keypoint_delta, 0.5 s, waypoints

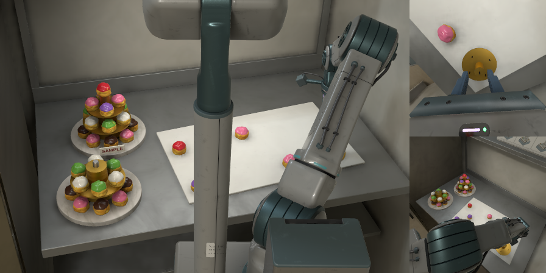R 349 976 1316, 0 100 0, 18 0 98, 41. Camera 1068, 1 61 79, 100 -1 0

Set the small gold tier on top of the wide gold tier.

R507505503502499500502499500
